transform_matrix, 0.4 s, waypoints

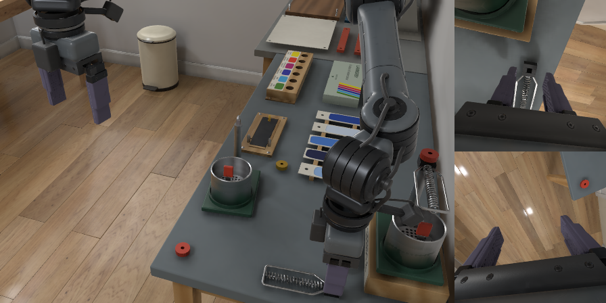R 507 19 246, 0 0 -100, 0 100 0, 94. L 429 459 47, -2 2 -100, 95 32 -1, 44. Base. Camera 898 552 603, -68 -43 -59, -54 84 1
right matrix: -1.000 0.000 0.001 0.507 0.000 1.000 0.000 0.019 -0.001 0.000 -1.000 0.246; gripper: 0.094
left matrix: -0.316 0.949 -0.017 0.429 0.949 0.316 0.021 0.459 0.025 -0.009 -1.000 0.047; gripper: 0.044
base: 0.000 0.000 0.000

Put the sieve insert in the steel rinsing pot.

right matrix: -1.000 0.000 0.000 0.506 0.000 1.000 0.000 0.019 0.000 0.000 -1.000 0.245
left matrix: -0.328 0.945 0.000 0.426 0.945 0.328 0.001 0.459 0.001 0.000 -1.000 0.044
